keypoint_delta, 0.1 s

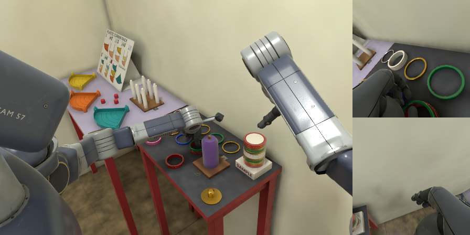R 214 399 507, -15 93 34, 96 21 -16, 96, tips 15 -12 123, 21 106 124, 4 106 125, -13 107 122, -28 104 102. L 3 708 870, 4 100 4, 8 3 -100, 6, tips 17 -31 106, 18 -62 108, 7 -43 71, -10 -41 62, -21 -40 56. Base. Camera 718, -7 55 83, 99 12 0

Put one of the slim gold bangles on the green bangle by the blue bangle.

R500500500 L492479509502500494500500503t500501500i500499500m500499502r500500501l500500501 B500500500
